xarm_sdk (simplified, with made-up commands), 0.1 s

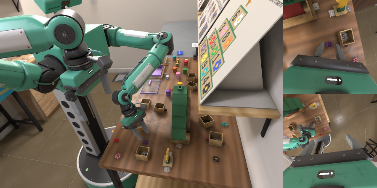R 461 -351 400, 0 0 -100, 0 -100 0, 110. L 474 -169 58, 41 -12 -90, -28 -96 0, 39. Base. Camera 781 -629 697, -41 69 -59, 90 41 -14
right.set_servo_cartesian([460.5, -350.6, 400.2, -179.9, 0.1, 0.0])
right.set_gripper_position(850)
left.set_servo_cartesian([474.2, -169.3, 57.6, -179.9, -25.2, -16.5])
left.set_gripper_position(300)
base.move(0.0, 0.0, 0.0)

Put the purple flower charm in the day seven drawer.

right.set_servo_cartesian([460.6, -350.7, 400.2, -179.9, 0.1, 0.0])
left.set_servo_cartesian([474.8, -169.2, 55.1, -179.9, -25.2, -16.5])
base.move(0.1, 0.1, 0.0)
